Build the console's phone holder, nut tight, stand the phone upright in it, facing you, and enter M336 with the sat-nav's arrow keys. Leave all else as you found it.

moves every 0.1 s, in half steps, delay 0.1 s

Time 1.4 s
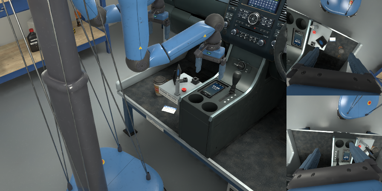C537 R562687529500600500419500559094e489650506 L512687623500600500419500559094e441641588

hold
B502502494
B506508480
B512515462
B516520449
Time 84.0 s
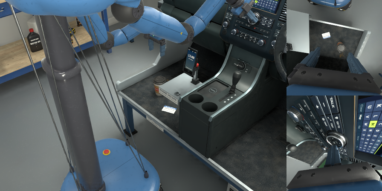C537 R631667612570571500566435537000e536654562 L510729653500600500436500577088e443684612

R477498517
R492500519
R507504514
R512506511
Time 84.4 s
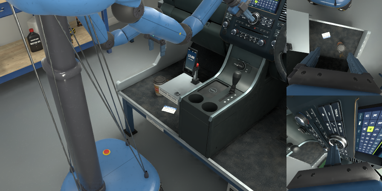C537 R628667615570571500566435537000e534655563 L510729653500600500436500577088e443684612

R511504507
R499500498
R488492489
R493480494
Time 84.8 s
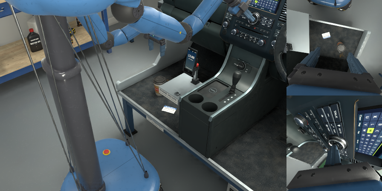C537 R628667615570571500566435537000e535654563 L509729653500600500436500577088e443684612

R501472502
R510482509
R514498511
R514504511
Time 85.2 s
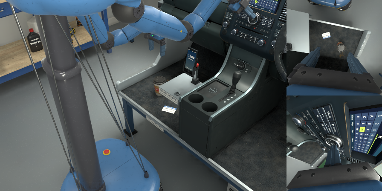C537 R629663616570571500566435537000e536652564 L510729653500600500436500577088e443684612

R510504509
R499500498
R490496489
R492496492
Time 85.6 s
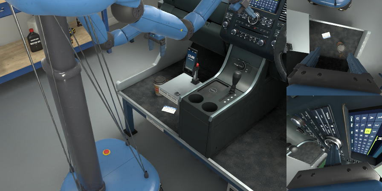C537 R629663616570571500566435537000e536652564 L510729653500600500436500577088e443684612

hold
hold
hold
hold
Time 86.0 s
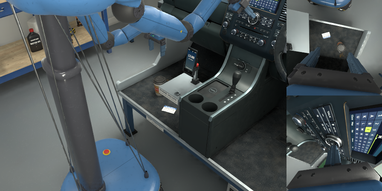C537 R629663616570571500566435537000e536652564 L510729653500600500436500577088e443684612

R505502503
R511504507
R511502507
R507502504
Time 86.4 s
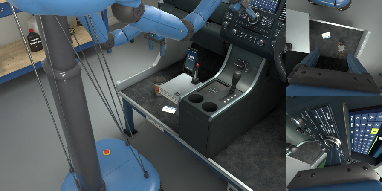C537 R630664617570571500566435537000e536651564 L510729653500600500436500577088e443684612

R495496495
R485494486
R485510486
R490524491
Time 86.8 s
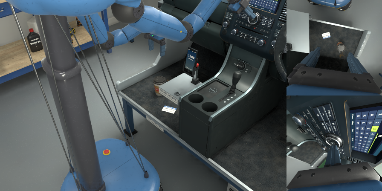C537 R628664615570571500566435537000e535654563 L510729653500600500436500577088e443684612

R500522500
R508510508
R512504509
R509502506
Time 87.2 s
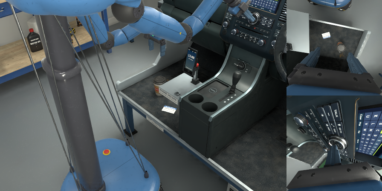C537 R629667616570571500566435537000e535654563 L510729653500600500436500577088e443684612

R499498498
R490494491
R497498497
R505502505
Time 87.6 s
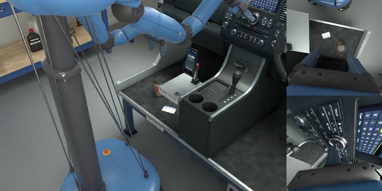C537 R628667615570571500566435537000e534655563 L510729653500600500436500577088e443684612

R510502509
R509500506
R497496497
R489492487
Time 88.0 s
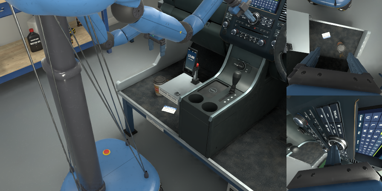C537 R629667615570571499566435537000e535654563 L509729653500600500436500577088e443684612

R499494479
R514498475
R519502488
R518506504
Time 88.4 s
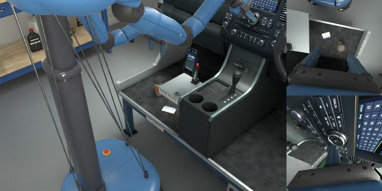C537 R630667612570571500566435537000e535656561 L510729653500600500436500577088e443684612

R514506511
R510502511
R498498500
R490494491
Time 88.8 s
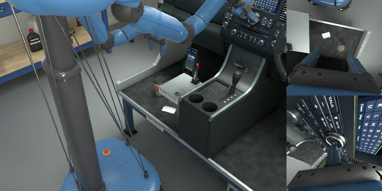C537 R632667613570571499566435537000e536654562 L509729653500600500436500577088e443684612

R495498497
R505502505
R510502509
R509500506
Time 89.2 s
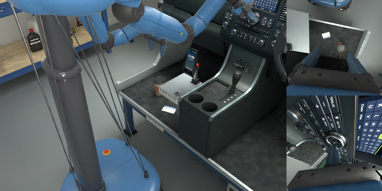C537 R632668613570571499566435537000e536654562 L510729653500600500436500577088e443684612

R499496498
R490494491
R495498497
R505502505
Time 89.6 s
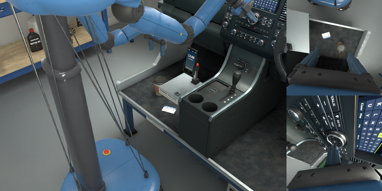C537 R631667612570571500566435537000e536655561 L510729653500600500436500577088e443684612

R510502509
R507500506
R495496495
R484492488
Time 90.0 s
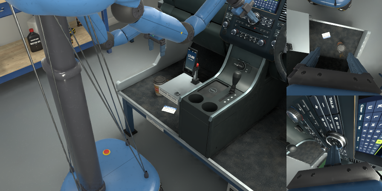C537 R631667612570571500566435537000e536654562 L509729653500600500436500577088e443684612

R477494501
R477498517
R492502519
R507504514
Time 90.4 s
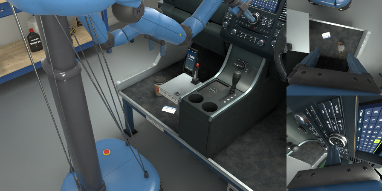C537 R628667614570571500566435537000e534656562 L510729653500600500436500577088e443684612

R512504511
R509502506
R497498497
R486494489
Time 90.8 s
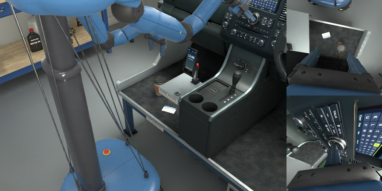C537 R629667616570571499566435537000e535653563 L509729653500600500436500577088e443684612

R488494489
hold
hold
hold
R503486503
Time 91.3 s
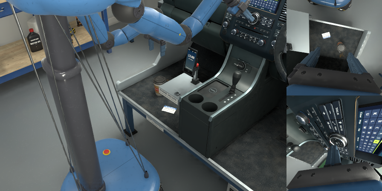C537 R627666614570571500566435537000e534656562 L510729653500600500436500577088e443684612

R508476508
R512484511
R516498512
R514504511
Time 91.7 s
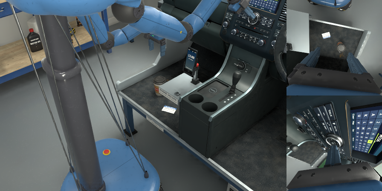C537 R629664616570571500566435537000e536652564 L510729653500600500436500577088e443684612

R508502508
R497496497
R487494485
R494508474
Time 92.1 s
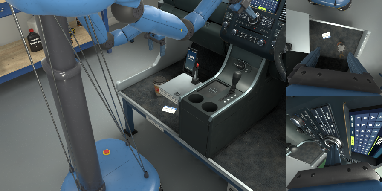C537 R630664616570571499566435537000e536651564 L509729653500600500436500577088e443684612

R505524470
R514522485
R518510502
R514506511
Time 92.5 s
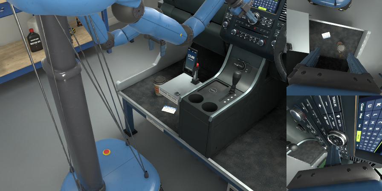C537 R631667612570571500566435537000e536654561 L510729653500600500436500577088e443684612

R508502510
R494498499
R484492488
R486494491
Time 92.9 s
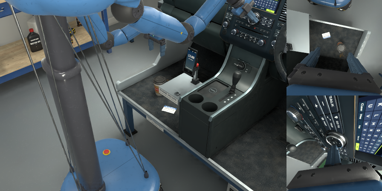C537 R632667612570571499566435537000e536654561 L509729653500600500436500577088e443684612

hold
hold
hold
R489498510
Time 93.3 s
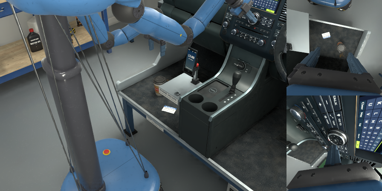C537 R630667611570571500566435537000e535656561 L510729653500600500436500577088e443684612

R483500521
R493502521
R507504516
R512504511
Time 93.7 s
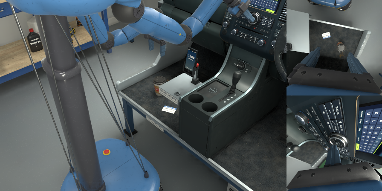C537 R628667615570571500566435537000e534655562 L510729653500600500436500577088e443684612

R509502506
R499498498
R490494489
R497498495
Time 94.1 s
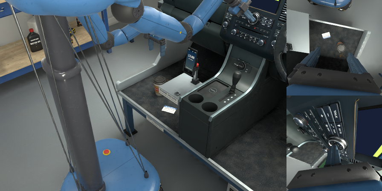C537 R629667615570571500566435537000e534655563 L509729653500600500436500577088e443684612

R505502503
R510502509
R509500506
R497496497
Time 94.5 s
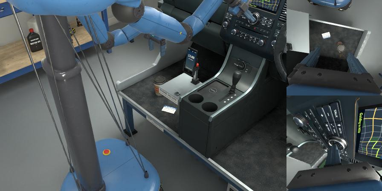C537 R629667616570571499566435537000e535653563 L510729653500600500436500577088e443684612

R486492489
R488494491
hold
hold
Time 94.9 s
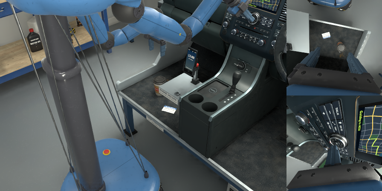C537 R628667614570571500566435537000e534656562 L510729653499600500436500577088e443684612

hold
R497498495
R490496489500500500510
R472492477
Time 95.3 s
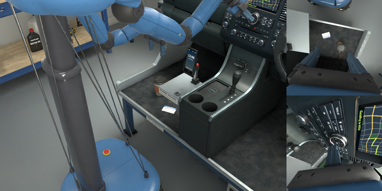C537 R627666614570571500566435537000e534656562 L510729653500600500436500577088e443684612

R455484463500500498540
R440478449500500500540
R432474441500500500540
R437476444500500500540
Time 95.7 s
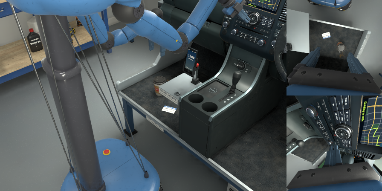C537 R616662605571571500566434537016e527666556 L510729653500600500436500577088e443684612

R447482455500502500540
R468488472500502500540
R485494486500500502540
R496498493498500501527
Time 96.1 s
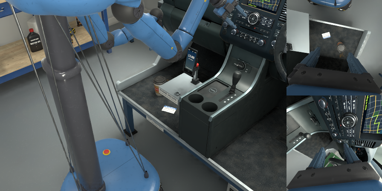C537 R607659597571570501565434536067e523670553 L510729653500600500436500577088e443684612

hold
hold
hold
hold
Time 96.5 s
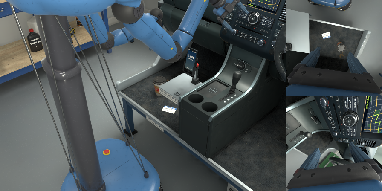C537 R606659596571571500566434537094e523670553 L510729653500600500436500577088e443684612

hold
hold
hold
hold
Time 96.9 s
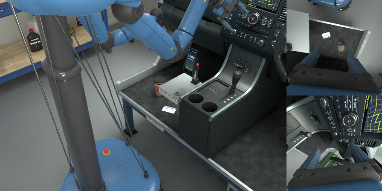C537 R606659596571571500566435537094e523670553 L510729653500600500436500577088e443684612

hold
hold
hold
hold
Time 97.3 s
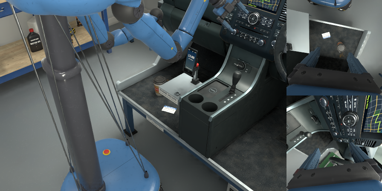C537 R606659596571571500566435537094e523670553 L510729653500600500436500577088e443684612

done
